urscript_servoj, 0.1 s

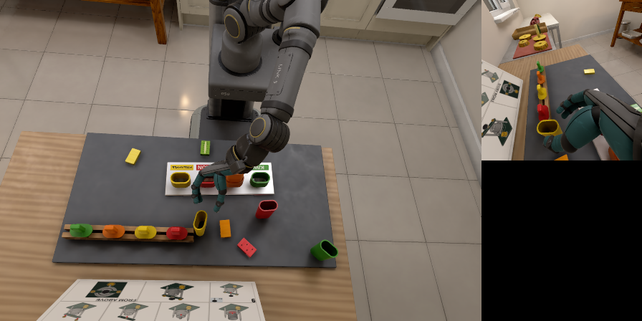R joints -43 39 -53 89 -9 44 153, 601 -75 139, 75 -13 -64, -47 -79 -40, 41, tips 13 12 105, 20 66 105, 5 66 105. Torso joints 495. Base. Camera 805 -59 782, -44 8 -90, -2 100 10
servoj([-0.7513, 0.6891, -0.9188, 1.5597, -0.1510, 0.7721, 2.6737])
rq_move(125)
set_thumb([0.013, 0.012, 0.105])
set_index([0.020, 0.066, 0.105])
set_middle([0.005, 0.066, 0.105])
set_torso([0.495])
set_base([0.000, 0.000, 0.0000])

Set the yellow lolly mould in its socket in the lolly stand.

servoj([-0.7937, 0.8392, -0.9739, 1.5824, -0.3309, 0.6159, 2.5969])
rq_move(124)
